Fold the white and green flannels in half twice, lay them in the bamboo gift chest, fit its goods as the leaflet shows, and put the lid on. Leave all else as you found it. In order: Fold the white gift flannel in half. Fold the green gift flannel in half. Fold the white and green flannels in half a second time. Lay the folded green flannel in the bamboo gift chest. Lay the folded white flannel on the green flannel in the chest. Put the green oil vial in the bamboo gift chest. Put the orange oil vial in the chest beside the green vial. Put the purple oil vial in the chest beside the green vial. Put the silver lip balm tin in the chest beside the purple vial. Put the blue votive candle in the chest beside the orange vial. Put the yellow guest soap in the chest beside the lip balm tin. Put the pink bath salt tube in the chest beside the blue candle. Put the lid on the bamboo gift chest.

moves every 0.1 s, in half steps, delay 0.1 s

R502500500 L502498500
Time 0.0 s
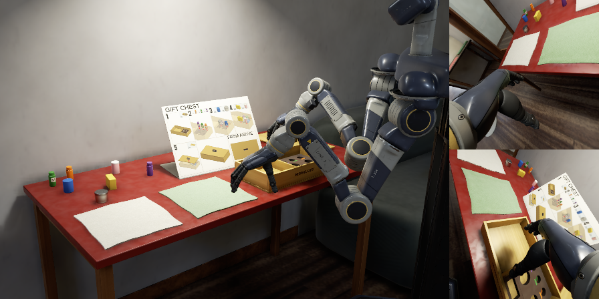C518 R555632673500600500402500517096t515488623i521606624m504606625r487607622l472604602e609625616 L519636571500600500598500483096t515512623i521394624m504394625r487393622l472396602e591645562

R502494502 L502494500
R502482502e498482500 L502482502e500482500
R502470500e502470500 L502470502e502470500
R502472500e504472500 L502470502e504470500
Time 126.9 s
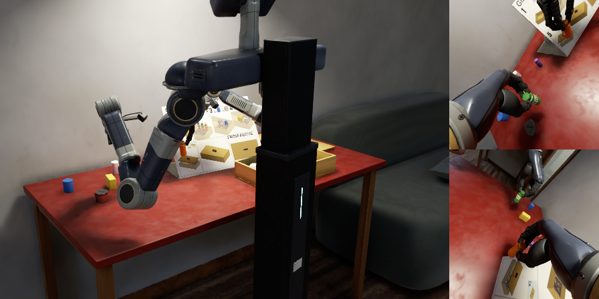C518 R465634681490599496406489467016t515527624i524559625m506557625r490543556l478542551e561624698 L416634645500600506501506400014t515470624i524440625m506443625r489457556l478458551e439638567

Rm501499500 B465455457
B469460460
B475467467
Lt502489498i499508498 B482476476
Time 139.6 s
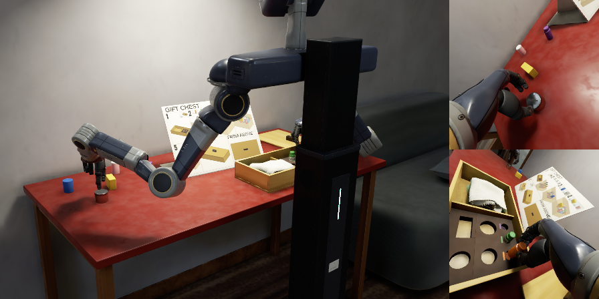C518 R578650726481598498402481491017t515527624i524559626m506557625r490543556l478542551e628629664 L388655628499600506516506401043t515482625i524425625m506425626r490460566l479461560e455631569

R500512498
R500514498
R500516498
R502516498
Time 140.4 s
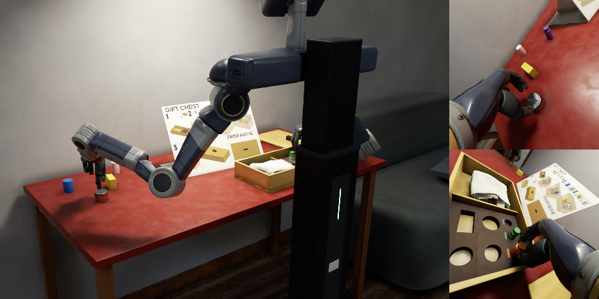C518 R578657726481598498402481491017t515527624i524559626m506557625r490543556l478542551e626631662 L388655628499600506516506401043t515482625i524425625m506425626r490460566l479461560e455631569

hold
hold
Rt501507499i499495498
R502498498t500503499i500498499
R502490498t500499500i500501500m500501500
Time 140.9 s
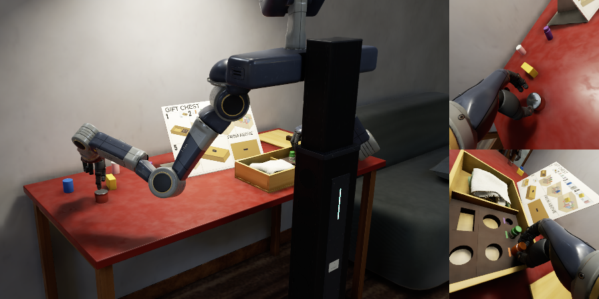C518 R578658726481598498402481491017t515527624i524559626m506557625r490543556l478542551e626632661 L388655628499600506516506401043t515482625i524425625m506425626r490460566l479461560e455631569

R502480498t500498500i500502500m500502500
R500466500t500497500i500503500m500504500e513486509
R500452498t500496500i500504500m500505500e517482512
R500440496500502500500t500490500i500514500m500515500r500500503l500499501e516482517
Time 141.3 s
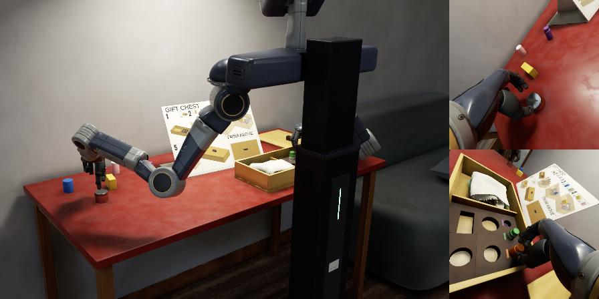C518 R578652726481598498402481491022t514524624i524562626m506560625r490543556l478542551e628629663 L388655628499600506516506401043t515482625i524425625m506425626r490460566l479461560e455631569

R495430494t501493500i500513500m500514500r500498506l501498505e516482517
R479424486500508500500t501497500r500499504l500499504e511486515
R459428476500512498500r500498505l500499503e505492510
R434454466500512498500r500499504l501498503e492506503
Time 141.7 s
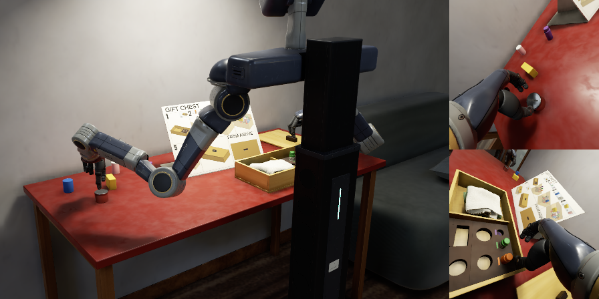C518 R575637724481598499402481495043t515517624i524575626m506575625r490542561l478540555e631626666 L388655628499600506516506401043t515482625i524425625m506425626r490460566l479461560e455631569

R416482458500512498500r500498503e478520496
R409498457500512498500r500500502l501499503e472526497
R407500457500514500500r500500502e472522501
R407498457500514500500
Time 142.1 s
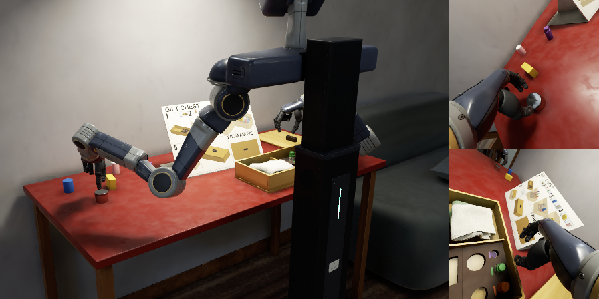C518 R559633717484599500401484503042t515518624i524575626m506575625r490540564l479538558e627629666 L388655628499600506516506401043t515482625i524425625m506425626r490460566l479461560e455631569

R409498457500512500500l500501501
R409500457500512500500
R409498457500512498500
R409498457500512498500
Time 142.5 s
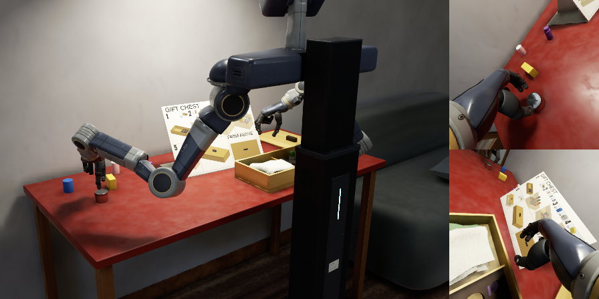C518 R538633707485599501402485513042t515518624i524575626m506575625r490541566l479539559e620633669 L388655628499600506516506401043t515482625i524425625m506425626r490460566l479461560e455631569

R409500457500512500500
R409500457500512500500e447496555
R407498457500512500500e436490562
R410498459500514500500e423488558
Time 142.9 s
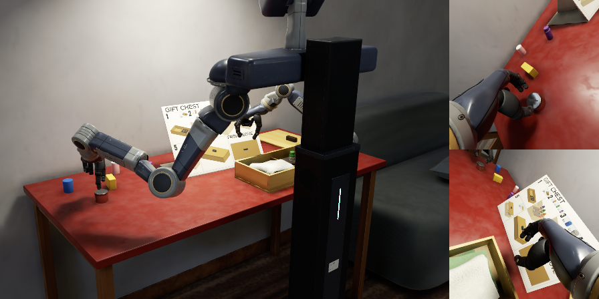C518 R514633697487599503404487523042t515518624i524575626m506575625r490541566l479539559e605632684 L388655628499600506516506401043t515482625i524425625m506425626r490460566l479461560e455631569

R410500459500514498500
R410500459500512498500
R410500459500512500500
R410500459500514500500
